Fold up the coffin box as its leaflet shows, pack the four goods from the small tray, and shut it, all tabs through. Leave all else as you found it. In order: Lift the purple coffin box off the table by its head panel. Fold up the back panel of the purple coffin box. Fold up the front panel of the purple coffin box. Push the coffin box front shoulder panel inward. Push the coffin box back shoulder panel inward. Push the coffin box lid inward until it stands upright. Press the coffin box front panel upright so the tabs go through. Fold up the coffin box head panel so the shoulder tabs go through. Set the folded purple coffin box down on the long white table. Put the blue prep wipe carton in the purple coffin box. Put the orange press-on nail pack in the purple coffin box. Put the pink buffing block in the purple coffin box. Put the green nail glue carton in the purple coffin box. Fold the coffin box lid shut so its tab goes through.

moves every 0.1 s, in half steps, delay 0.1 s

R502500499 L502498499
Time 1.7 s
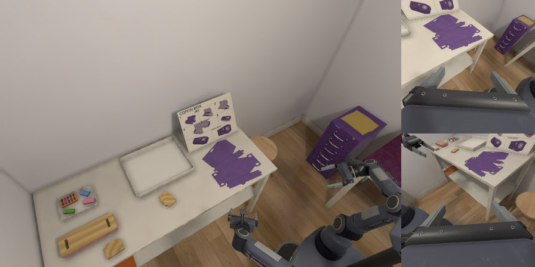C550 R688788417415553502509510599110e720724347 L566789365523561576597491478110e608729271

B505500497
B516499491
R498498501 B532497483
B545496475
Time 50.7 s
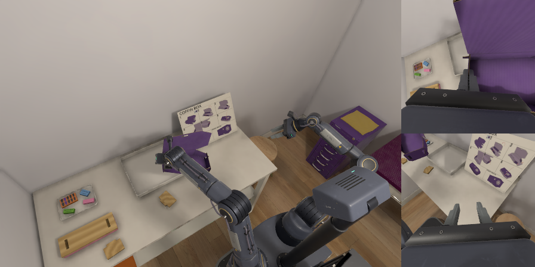C550 R608749461430569516523500597040e706730401 L459745410465583545594530518001e538691329

B517573490
B518574490
B517572491
B517572491
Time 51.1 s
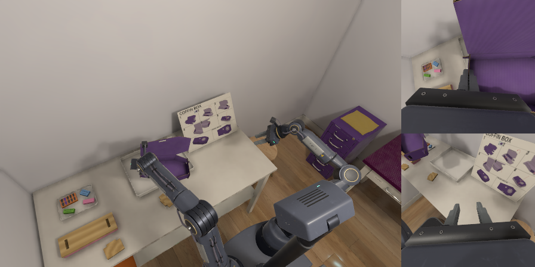C550 R583749450430569518526500597040e680730387 L433745403467583546594530516001e510691320

B516570491
B515565492
B514562492
B513557492
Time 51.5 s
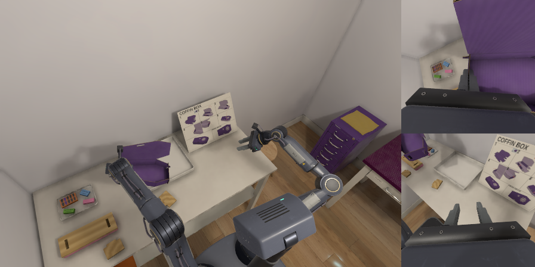C550 R559748440431569520528500596040e654730374 L408745396468583546595530513001e482691311

B512552493
B511548494
B509540495
B508534495
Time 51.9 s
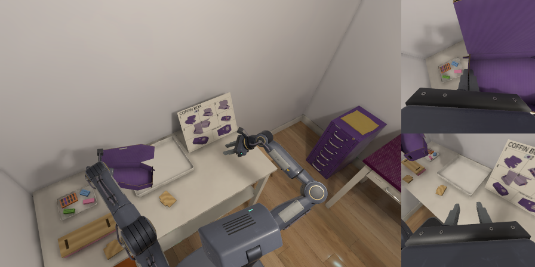C550 R541748433431569522530500595040e634730365 L390745392469583547595530511001e461691305

B506526497
B504519498
B503511499
hold
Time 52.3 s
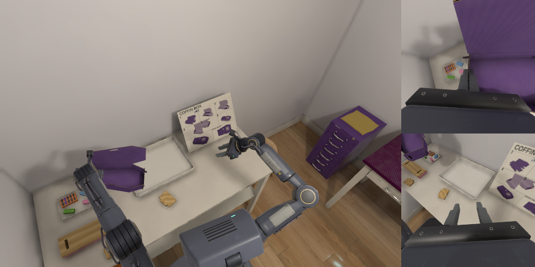C550 R533748429431569522531500595040e623730360 L381745390469583547595529511001e450691302

hold
hold
hold
hold
